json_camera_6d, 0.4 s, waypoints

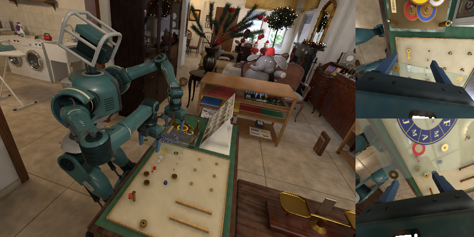R -137 132 886, -9 89 45, 87 29 -40, 87. L -23 46 1066, -7 86 51, 87 30 -40, 87. Base. Camera 714, 9 -88 -47
{"right": {"position": [-0.137, 0.132, 0.886], "rotation": [0.491, -0.355, 0.796, 0.867, 0.293, -0.404], "gripper": 0.087}, "left": {"position": [-0.023, 0.046, 1.066], "rotation": [0.495, -0.415, 0.764, 0.867, 0.302, -0.397], "gripper": 0.087}, "base": [0.000, 0.000, 0.000]}

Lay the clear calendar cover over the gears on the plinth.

{"right": {"position": [-0.133, 0.125, 0.895], "rotation": [0.469, -0.399, 0.788, 0.881, 0.280, -0.382], "gripper": 0.086}, "left": {"position": [-0.028, 0.050, 1.053], "rotation": [0.464, -0.389, 0.796, 0.883, 0.282, -0.376], "gripper": 0.086}, "base": [0.014, 0.050, 0.040]}
